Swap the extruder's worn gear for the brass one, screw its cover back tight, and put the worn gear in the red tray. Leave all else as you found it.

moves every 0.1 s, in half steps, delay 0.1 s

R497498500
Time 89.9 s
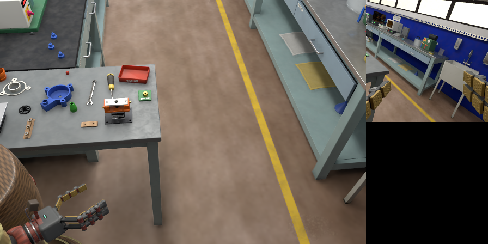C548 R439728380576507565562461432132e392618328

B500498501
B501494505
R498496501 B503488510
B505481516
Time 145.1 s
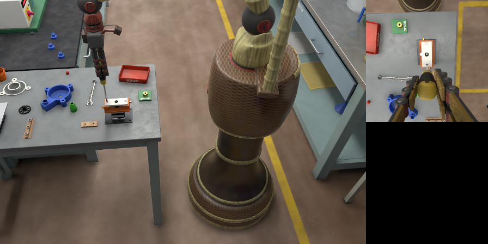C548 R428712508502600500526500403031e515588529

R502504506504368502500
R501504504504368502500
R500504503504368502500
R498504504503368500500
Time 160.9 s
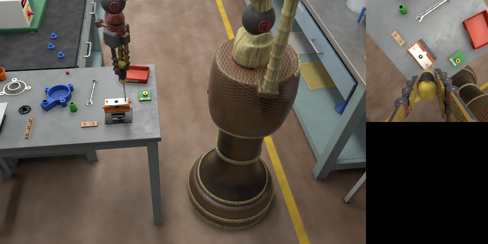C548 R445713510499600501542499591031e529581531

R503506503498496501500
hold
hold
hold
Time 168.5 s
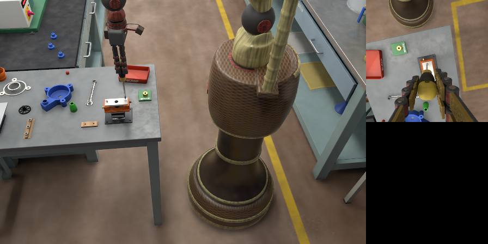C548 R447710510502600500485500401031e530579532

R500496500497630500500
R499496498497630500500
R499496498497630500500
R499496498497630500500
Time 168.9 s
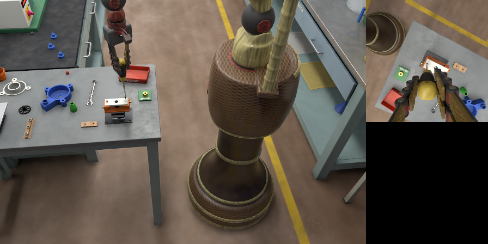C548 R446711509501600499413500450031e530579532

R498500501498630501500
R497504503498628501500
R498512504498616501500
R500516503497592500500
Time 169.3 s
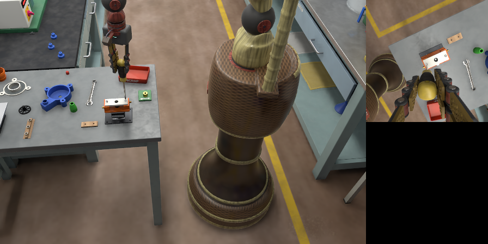C548 R445712509499600499406500535031e530579532

R503512503498522501500
R506506500501448502500
R508506501501394502500
R507506502503376500500
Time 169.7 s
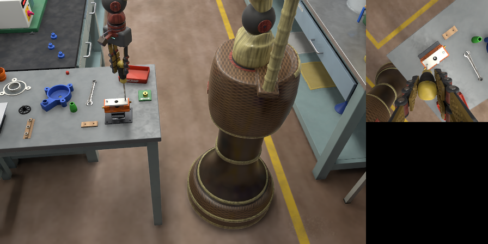C548 R446713509499600499407500538031e529580531

R508506504503370500500
R508506504503368500500
R510506505503368500500
R508506506503368500500
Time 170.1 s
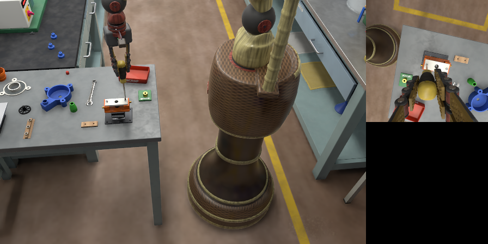C548 R446713509501600499412500453031e529580531

R506506508503368500500
R506506508503368500500
R505506509503368500500
R504506507504368502500
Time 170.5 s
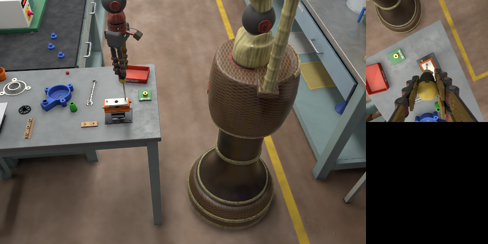C548 R447713510501600499481500402031e529580532

R504506507504366502500
R501506507504366502500
R501506507503368500500
R498506507504368502500
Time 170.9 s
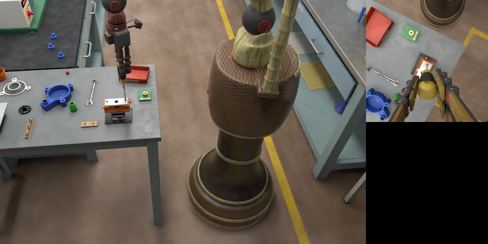C548 R447713511501600500566499425031e529580532

R500506506504368502500
R498506504504368502500
R500506503504368502500
R498506501504368502500
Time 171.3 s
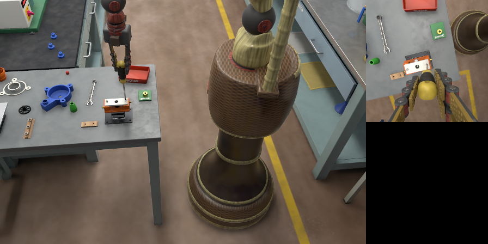C548 R446713511501600501600499504031e529580532

R500506500504368502500
R500506500503372503500
R500506500503388503500
R501506502503410503500
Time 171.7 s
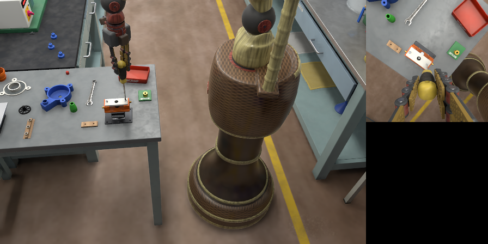C548 R445713510500600501561500579031e529580531

R501506502501446502500
hold
hold
hold
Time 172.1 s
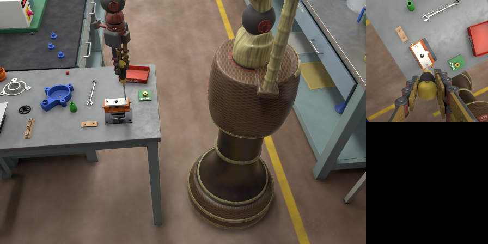C548 R445713510500600501534500594031e528580531

R505492503500528503500
R507478505500564503500
R507476505498598501500
R507482505497616500500
R510496505497626500500
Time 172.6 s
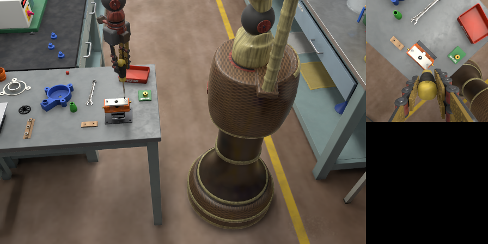C548 R445710511499600501566500575031e531579532

R507496505499630498500
R508496504499630498500
R506496500497630500500
R507496499497630500500
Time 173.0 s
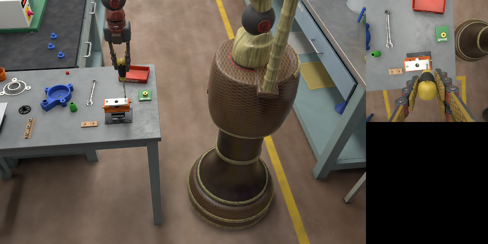C548 R446710511500600502600500496031e531579532

R507496499497630500500
R506496500497630500500
R504496499497630500500
R504496499497630500500
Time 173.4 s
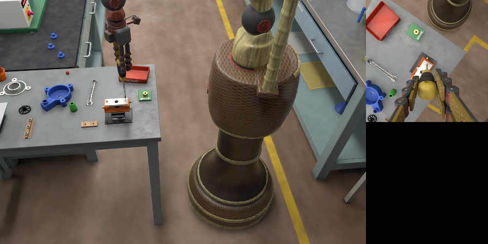C548 R447710511502600501559500420031e531579532

R505496496497630500500
R503496497496630501500
R502496496496630501500
R502496499497630500500
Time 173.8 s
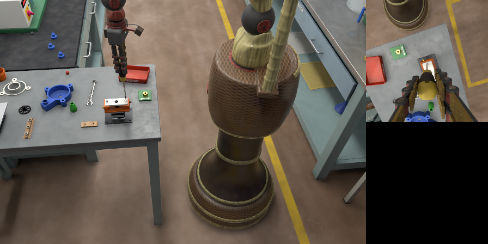C548 R447710510502600500474500403031e531579532

R499496498497630500500
R497496500497630500500
R497496500497630500500
R498496501497630500500
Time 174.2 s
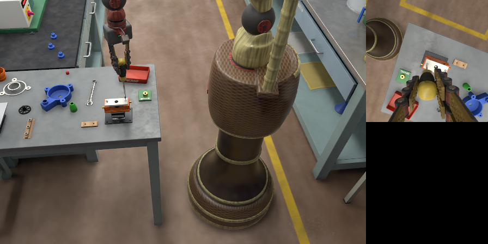C548 R446710509500600498408500460031e531579532

R498496501498628501500
R500498503498616501500
R500502503497598500500
R500502503497560500500
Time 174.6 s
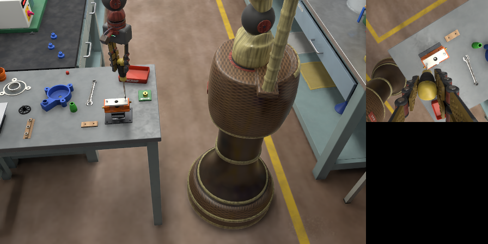C548 R446710509499600499410499544031e531579532

R501500504500526500500
R503496503
hold
hold
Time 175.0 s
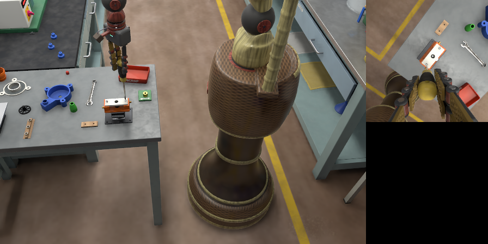C548 R445711509499600499425499567031e531579532

hold
R501506502
R501516502500494500500
R503514500500460500500
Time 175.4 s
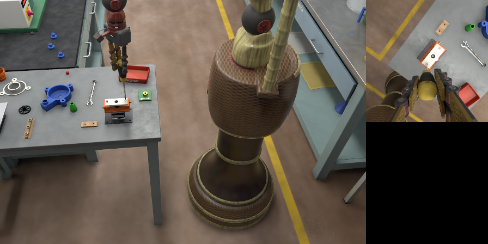C548 R445711509499600499425499566031e530579532

R506508500500422500500
R507508499501392502500
R508506501503378500500
R508506501503370500500
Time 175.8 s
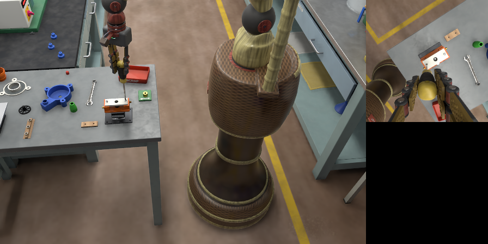C548 R446713509499600499404500528031e529580531

R508506504502368499500
R508506506502370499500
R508506506502370499500
R508506506503370500500
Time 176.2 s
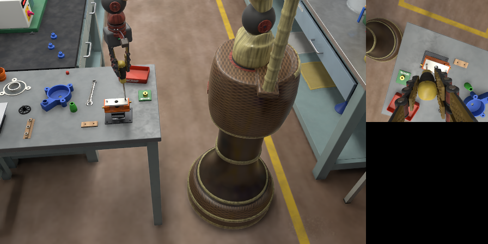C548 R446713509501600499418500443031e529580531

R508506506503368500500
R506504508503368500500
R505504509503368500500
R502504509503370500500
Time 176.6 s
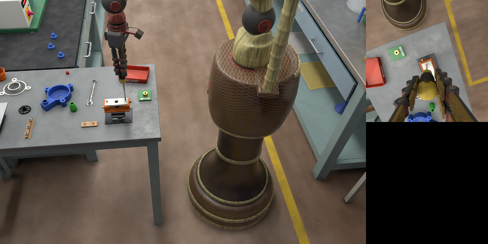C548 R447713509501600500493500400031e529580531

R502504509503370500500
R501504507503370500500
R500504506504370502500
R500504506504370502500
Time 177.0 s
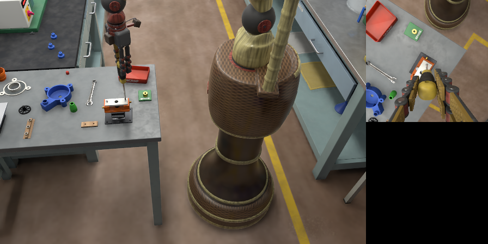C548 R447713510502600501573499432031e529580532

R498504504504368502500
R498504504503368500500
R498504501503370503500
R500504500503370503500
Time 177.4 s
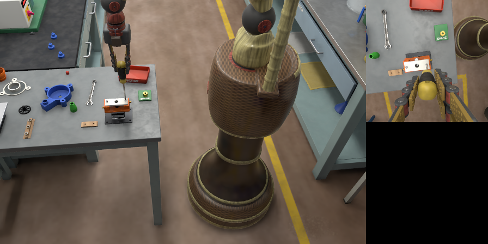C548 R446713511501600502599499515031e529580531

R502504499503372503500
R502504499501388502500
R502504499501412502500
R501504502501448502500
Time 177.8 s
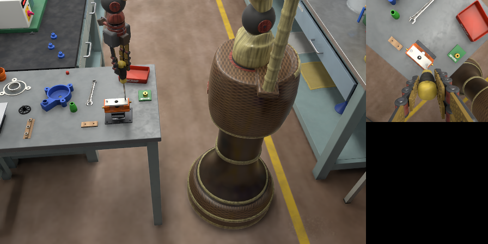C548 R445713510499600501554499584031e529580531

hold
hold
hold
R505492503498530501500
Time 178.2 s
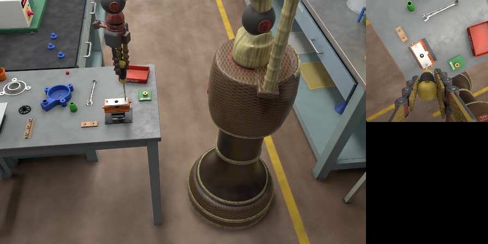C548 R445713510499600501534499594031e529580531

R507482505498564501500
R507480505498598501500
R507486505497616500500
R507494505497628500500
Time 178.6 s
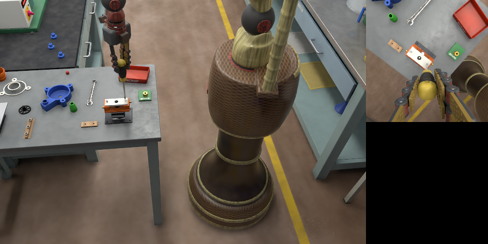C548 R445711510499600502574499567031e531579532

R507496505497630500500
R507496505497630500500
R507496502497630500500
R508494501497630500500
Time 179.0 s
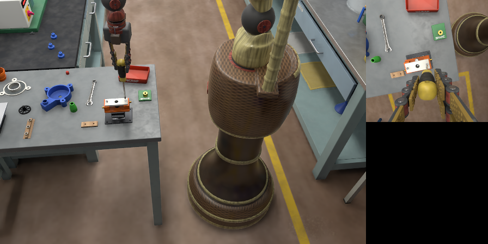C548 R446711511500600502599500485031e531579532

R507496499497630500500
R507496499497630500500
R504496499497630500500
R503496497497628500500
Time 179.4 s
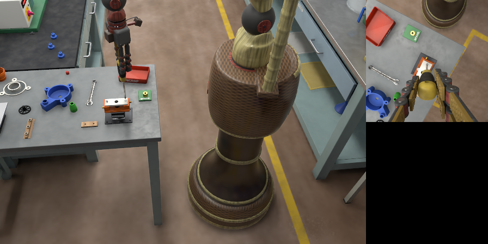C548 R447710510501600501550500413031e531579532

R503496497497630500500
R503496497497630500500
R502496496496630501500
R500496497496630501500
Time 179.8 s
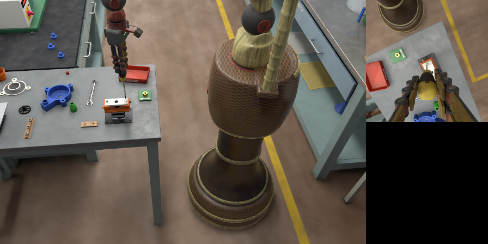C548 R447710509502600500463500407031e531579532

R499496498497630500500
R500496500497630500500
R498496501497630500500
R498498501497630500500
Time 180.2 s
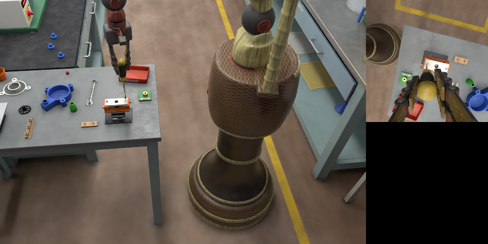C548 R446711509500600499404500471031e531579532

R497502503497628500500
R497512503498616501500
R500518503498592501500
R504512502500520500500
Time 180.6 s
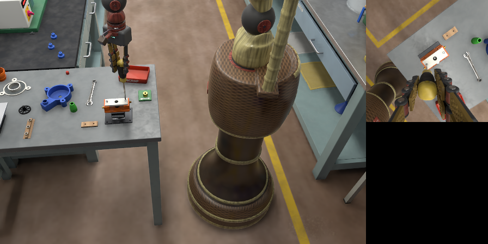C548 R445712509499600499414499551031e530580532

R506506500501448502500
R508506501503396500500
R508506501503376500500
R508506504503368500500
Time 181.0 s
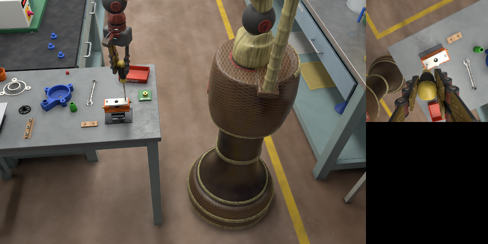C548 R446713508499600499402499518031e530580531

R510506505503368500500
R508506506503368500500
R508506506503368500500
R506506508503368500500
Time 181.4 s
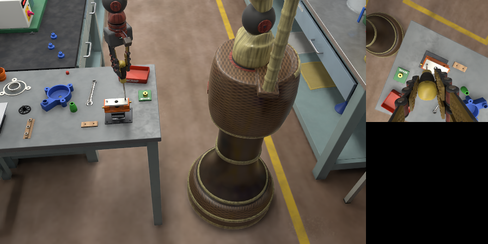C548 R447713509500600499425499434031e530580532

R506506508503368500500
R506506508503368500500
R504506507504368502500
R504506507504368502500
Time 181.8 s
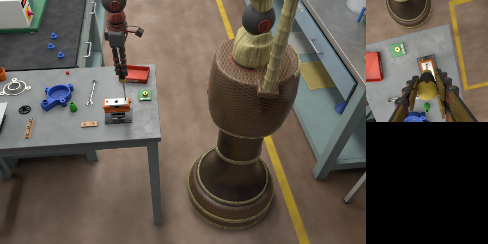C548 R447712510502600499504499400031e529580532

R502506509504368502500
R501506507504368502500
R500506506504368502500
R500506506504368502500
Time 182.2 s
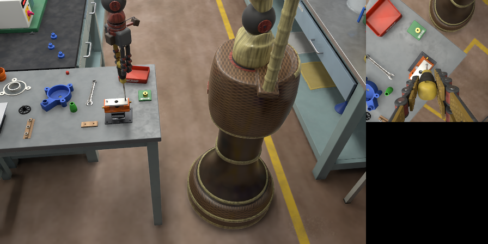C548 R447712511501600501580499441031e529580532

R498506504504368502500
R500506503503368503500
R498506501503368503500
R500506500503368503500
